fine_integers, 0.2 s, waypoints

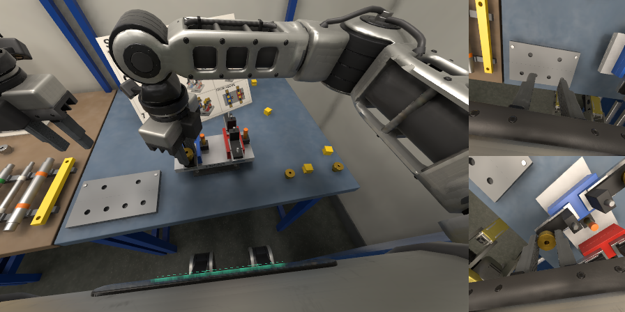R 335 77 136, 0 1 -100, 93 -37 0, 26. L 344 284 187, 0 0 -100, 2 -100 0, 36. Base. Head -6 54. Camera 112 -7 424, 58 -6 -81, -10 -100 0
33488,7673,13602,-25995,-17595,-81,2609,34431,28393,18684,31402,279,25,3567,0,0,0,-998,9490

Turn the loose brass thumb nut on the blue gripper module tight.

33484,7676,13551,-29529,-10687,-89,4,34427,28398,18683,31401,281,24,3567,6,2,2,-1002,9462
